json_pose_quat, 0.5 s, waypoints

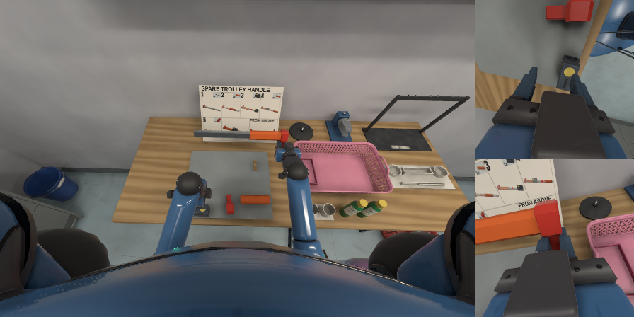R 578 -195 177, 88 2 -47, 1 -100 -4, 22. L 339 148 120, 14 0 -99, -99 4 -14, 67. Base. Head 1 59. Camera 98 1 847, 51 1 -86, 1 -100 0
{"right": {"position": [0.578, -0.195, 0.177], "rotation": [0.018, -0.857, 0.006, -0.515], "gripper": 0.022}, "left": {"position": [0.339, 0.148, 0.120], "rotation": [0.050, -0.693, 0.718, -0.048], "gripper": 0.067}, "base": [0.000, 0.000, 0.000], "head": [0.012, 1.034]}

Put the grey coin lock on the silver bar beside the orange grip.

{"right": {"position": [0.577, -0.195, 0.178], "rotation": [0.025, -0.856, 0.011, -0.516], "gripper": 0.000}, "left": {"position": [0.310, 0.180, 0.100], "rotation": [0.001, -0.694, 0.720, 0.003]}, "head": [0.009, 1.034]}
